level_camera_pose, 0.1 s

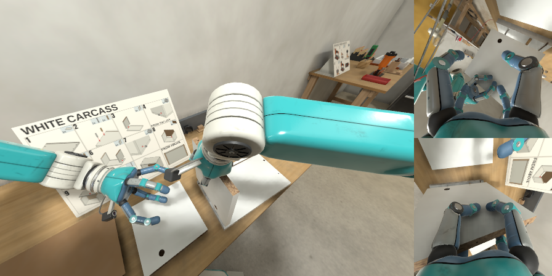R 3 293 213, -13 92 37, 28 -33 90, 18, tips 0 -15 121, 16 0 122, 0 17 123, -16 0 122. L -103 318 151, 95 30 -13, -27 94 21, 86, tips 0 50 123, 49 0 123, 0 -50 123, -50 0 123. Base. Head 2 42. Camera 480, 0 67 74, 100 0 0
R501573303487592537528467590018t500500500i500500500m500500500r500500500 L474580288595530487473594521086t500500500i500500500m500500500r500500500 B500500500 E500500

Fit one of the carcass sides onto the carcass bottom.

R501574303487592537528468590004t500531477i456502447m500454444r544502442 Li501500499
